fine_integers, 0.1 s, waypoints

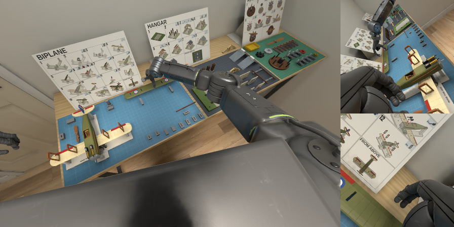R 646 -14 861, -1 0 -100, 96 28 -1, 64, tips 13 1 104, 20 78 105, 5 77 105, -8 34 55, -18 33 50. L 302 450 1042, 0 0 -100, -50 87 0, 14, tips 12 -26 104, 20 -53 105, 5 -53 105, -8 -34 55, -18 -33 50. Base. Head -12 62. Camera 116 -11 1424, 46 -10 -88, -22 -98 0
64640,-1417,86067,-18785,-25070,27,6395,1251,93,10419,1971,7767,10544,497,7728,10490,-796,3380,5549,-1803,3291,4995,30226,45042,104212,-8146,30338,24,1389,1224,-2623,10421,1951,-5265,10492,533,-5280,10526,-844,-3355,5538,-1828,-3298,4967,0,0,0,-2172,10777

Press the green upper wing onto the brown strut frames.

65130,-938,85935,-18824,-25169,-11,6374,1255,79,10416,1965,7711,10533,495,7742,10491,-802,3385,5465,-1788,3292,5003,30232,45031,104207,-7897,30386,5,1449,1218,-2571,10345,1978,-5349,10488,531,-5223,10525,-845,-3360,5591,-1771,-3332,4885,6,-15,-5,-2162,10775
